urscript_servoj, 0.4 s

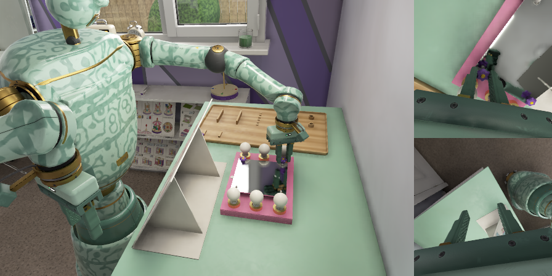R joints 142 78 -117 120 -117 120 101, 395 -373 281, 0 1 -100, -98 18 0, 53. L joints 96 19 -109 46 -102 85 -57, 649 217 74, 1 -2 -100, -85 -53 1, 22. Torso joints 275. Base. Camera 782 -623 700, -37 76 -54, 91 40 -7
servoj([2.4705, 1.3536, -2.0464, 2.0914, -2.0339, 2.0909, 1.7562]) # right
rq_move(132) # right
servoj([1.6776, 0.3284, -1.9090, 0.7996, -1.7739, 1.4867, -0.9993]) # left
rq_move(203) # left
set_torso([0.275])
set_base([0.000, 0.000, 0.0000])

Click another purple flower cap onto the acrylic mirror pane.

servoj([2.4706, 1.3522, -2.0460, 2.0910, -2.0333, 2.0911, 1.7571]) # right
servoj([1.6440, 0.3115, -1.9052, 0.7606, -1.7718, 1.4609, -1.0079]) # left
rq_move(255) # left
set_base([0.000, 0.000, 0.0003])
